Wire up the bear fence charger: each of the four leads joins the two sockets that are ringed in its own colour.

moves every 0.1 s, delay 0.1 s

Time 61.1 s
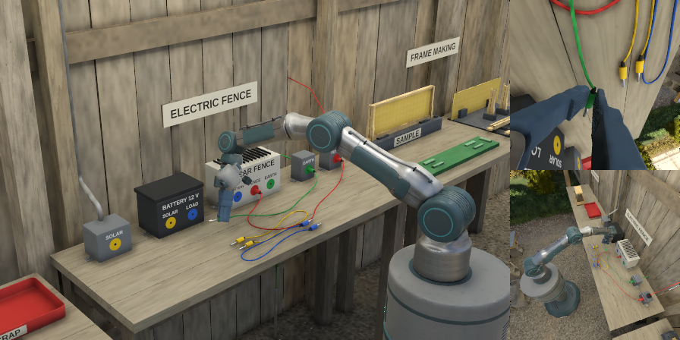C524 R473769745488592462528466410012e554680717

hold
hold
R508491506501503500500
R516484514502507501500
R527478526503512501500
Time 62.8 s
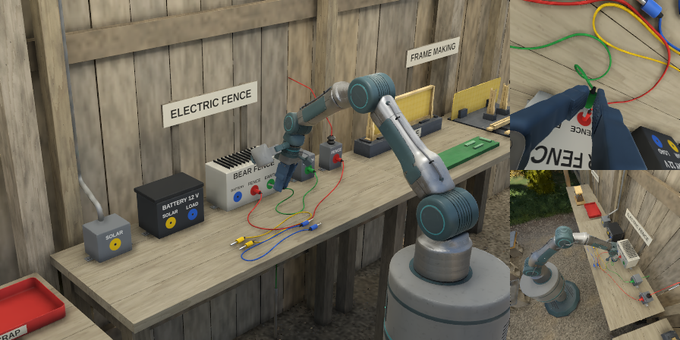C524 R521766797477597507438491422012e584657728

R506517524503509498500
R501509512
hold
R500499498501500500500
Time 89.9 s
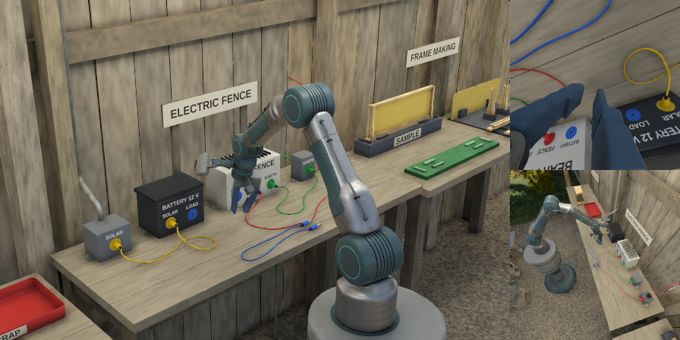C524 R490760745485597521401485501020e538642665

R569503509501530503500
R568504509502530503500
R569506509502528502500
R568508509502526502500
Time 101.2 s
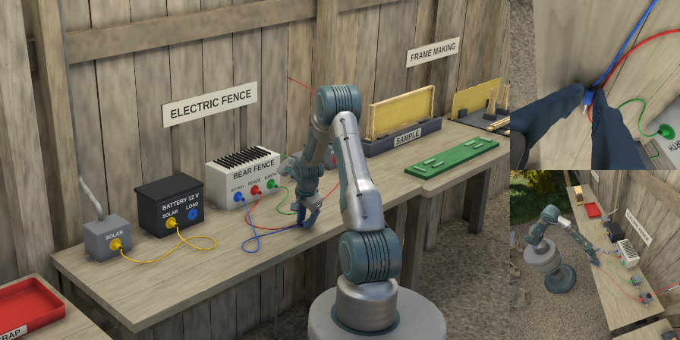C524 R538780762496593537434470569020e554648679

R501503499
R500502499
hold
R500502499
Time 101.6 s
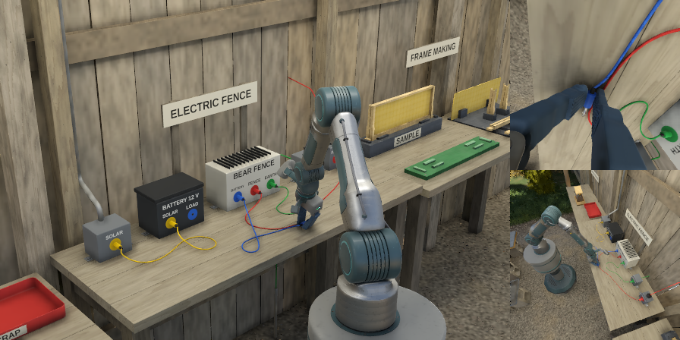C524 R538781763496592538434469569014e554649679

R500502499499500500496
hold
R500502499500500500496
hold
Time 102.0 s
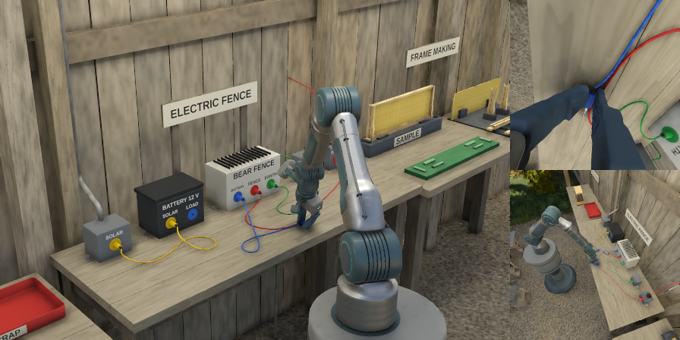C524 R538781763496593537434469569012e554649679

R500499499
R500494499
R500485499500500500490
R501474498
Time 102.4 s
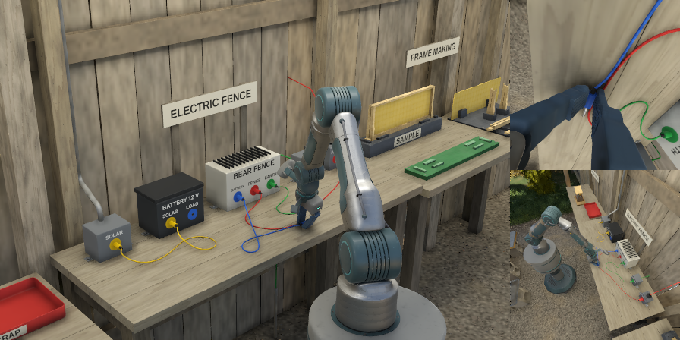C524 R538781763496593537434469569012e554648678

R501470498
R501473499
R500482500
R500491499
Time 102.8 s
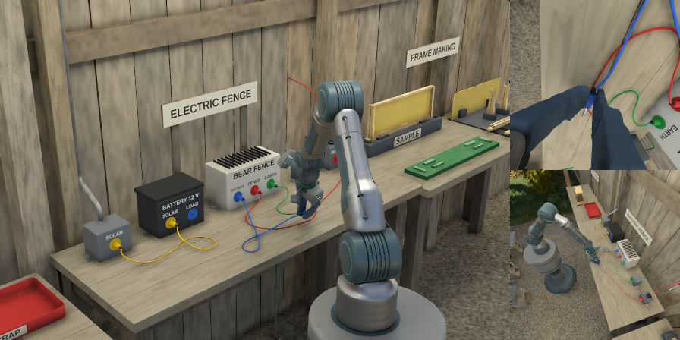C524 R538770763496593537434469569011e556643673

hold
hold
hold
R491491496500496499500
R479484493499490499500
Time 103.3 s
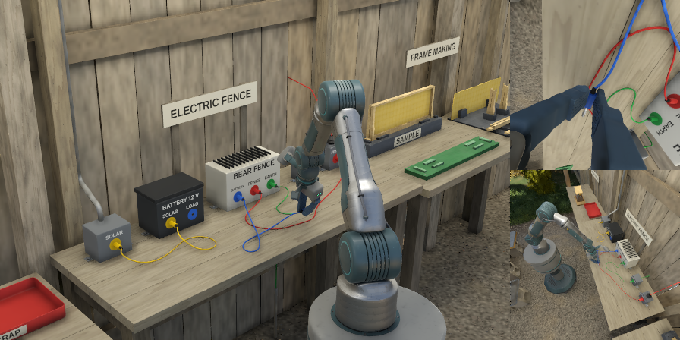C524 R538769763496593537434469569011e555642672

R463479488498483498500
R453480485497477497500
R446483483497472496500
R446488482497470496500
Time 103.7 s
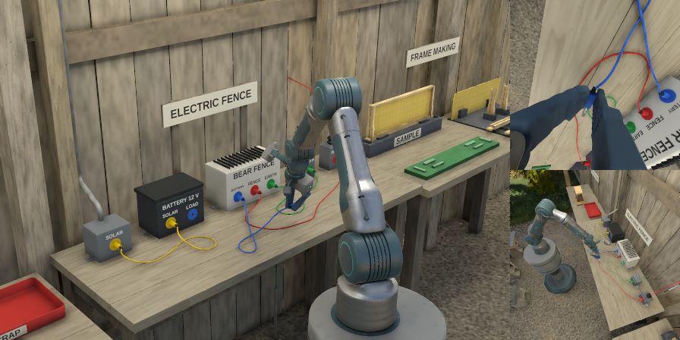C524 R522762758491594533417474550011e550640667

R449492482498469496500
R451495483498469497500
R451498484498470496500
R451501485499470496500
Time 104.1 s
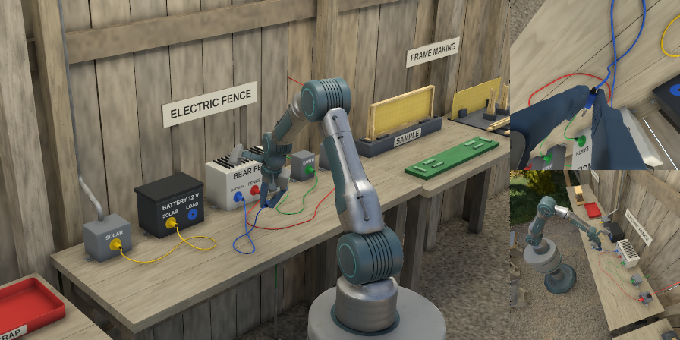C524 R501759751484596524402481510011e542641666

R451504487500469496500
R452506488500469496500
R450509489501470496500
R448513491502470496500
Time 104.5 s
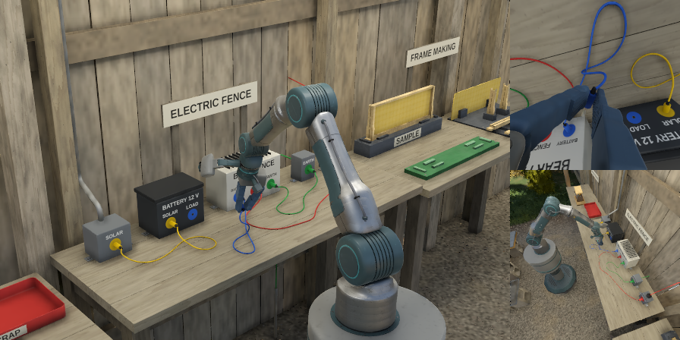C524 R481761746482597517406488468011e532647668

R448518495502472496500
R451521500502475497500
R462520503501481498500
R474515504501487500500
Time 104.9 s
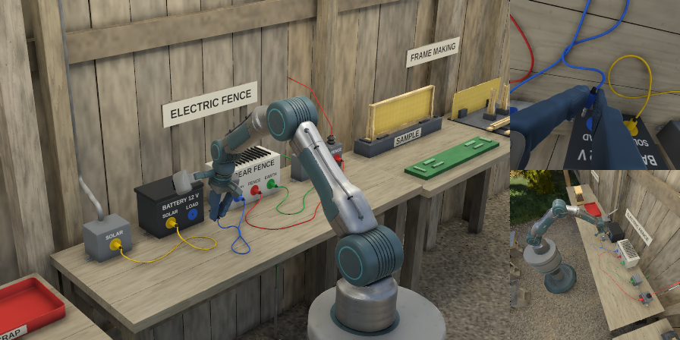C524 R460770745482598512424494435011e520659673

R488508503501494500500
hold
hold
hold
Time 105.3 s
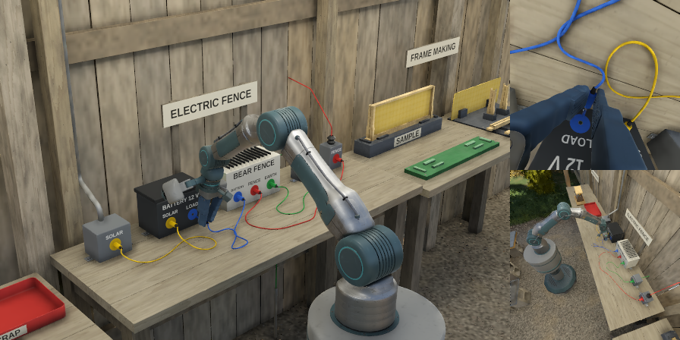C524 R455773746482598511430495429011e518662674

hold
R497498503
R494497507
R491497509
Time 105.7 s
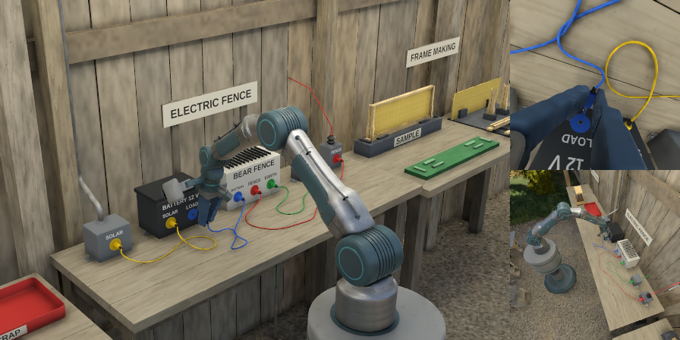C524 R454773747482598511430495429011e518664675

R491498509
R491498509
R491498510
R491498510
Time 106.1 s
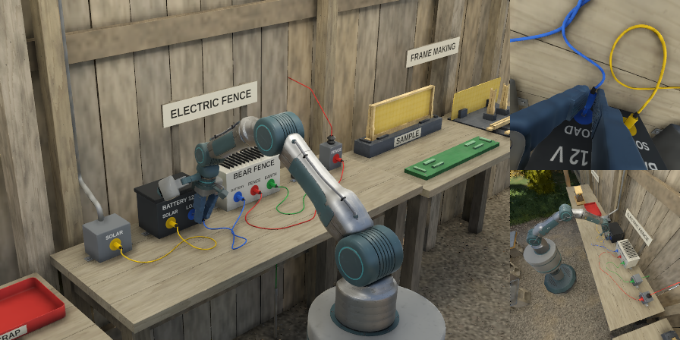C524 R451773751482598511430495429011e516669677

R490498511
R490498511
R488498513
R491498510
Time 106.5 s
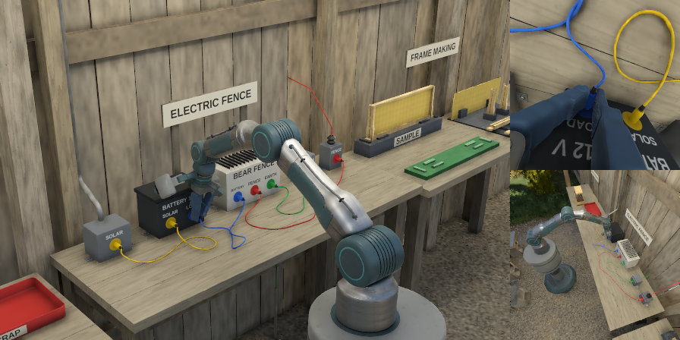C524 R447773755483598510430495429011e513675680

hold
hold
R497498503
R500498500502499502510
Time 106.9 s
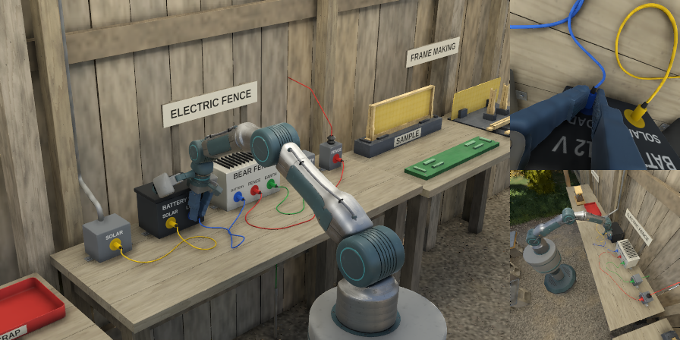C524 R447773755483598510429495429011e513676680

R501498499502499502509
hold
hold
R502496499
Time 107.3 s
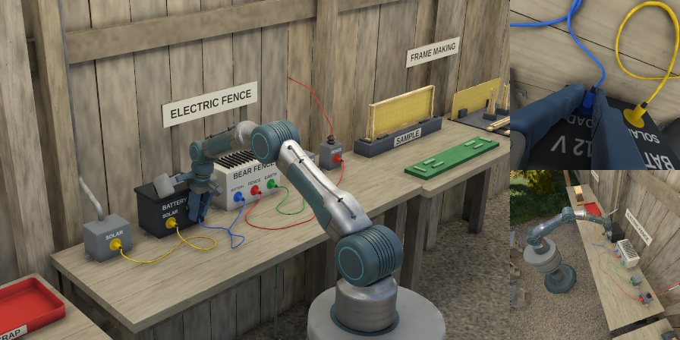C524 R447773755482598511430495429019e514673679

R505486496
R509473491500500500500
R516459484500500498500
R521452478500500496518
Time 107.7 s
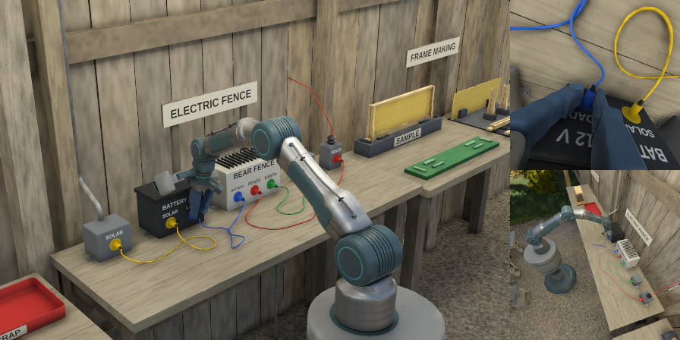C524 R449766753482598511430495429020e517665676

R524451472499500495500
R527456469499500495537
R524472472499500495500
R519489478
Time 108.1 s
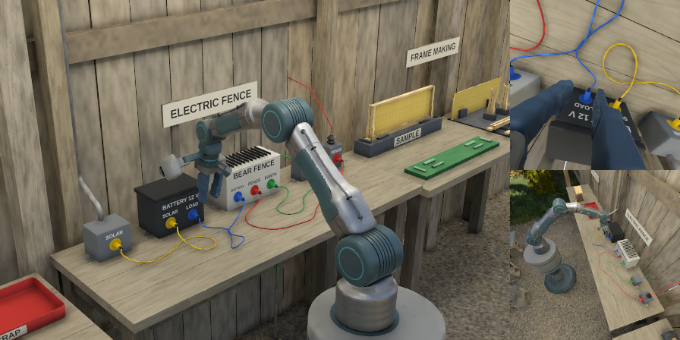C524 R459748743487599511430499429057e524649665

R511499487
R505500494499500499500
hold
hold
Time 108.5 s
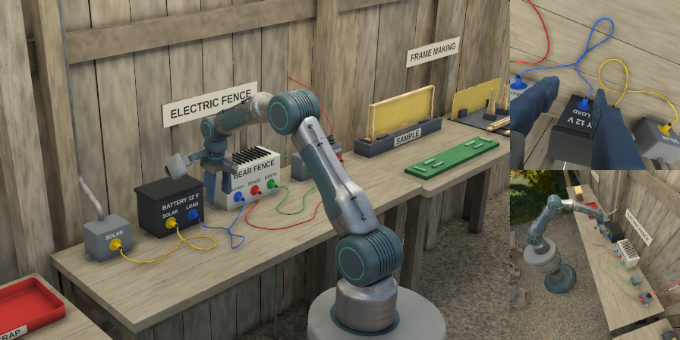C524 R463748738490599510430500429057e525647664

hold
hold
hold
hold
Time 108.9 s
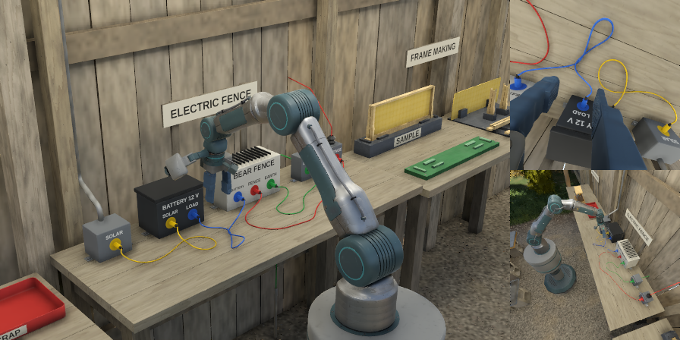C524 R463748738490599510430500429057e525647664

hold
hold
hold
hold
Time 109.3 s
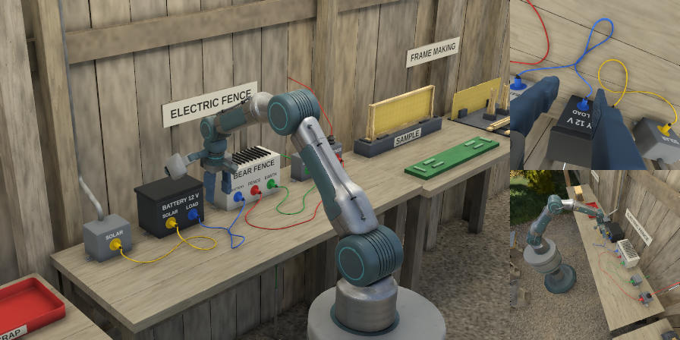C524 R463748738490599510430500429057e525647664

done
